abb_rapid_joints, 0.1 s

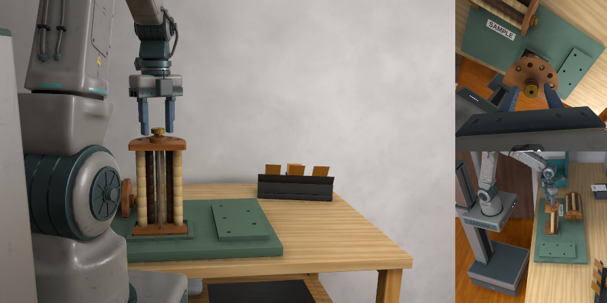R joints 7 11 11 108 -2 61 137, 493 18 284, 1 0 -100, 73 -68 0, 52. Torso joints 546. Base. Camera -384 -264 431, 97 13 -21, 14 -99 1
MoveAbsJ [7.1,10.8,10.7,108.3,-2.3,60.8,137.4], vmax, fine, tool0;
g_MoveTo 52.2;
Set_torso [546.4];
Set_base [0.0,0.0,0.0];

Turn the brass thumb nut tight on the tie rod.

MoveAbsJ [9.6,10.9,13.5,108.2,-2.8,60.9,109.0], vmax, fine, tool0;
Set_base [-0.1,0.0,0.0];
